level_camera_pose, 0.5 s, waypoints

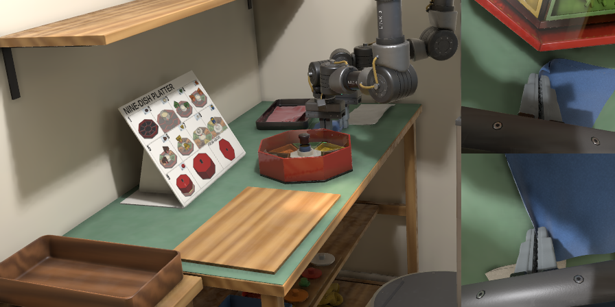R 301 680 2250, -1 100 0, -89 -1 45, 3. L 226 675 2091, -1 100 0, -89 -1 45, 3. Base. Camera 695, -3 31 95, 99 10 0
R575670812499600500411499545003 L556669773499600500411499545003 B500500500

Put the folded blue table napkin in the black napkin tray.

R574670813499600500411499545006 L556670772500600500411500545000
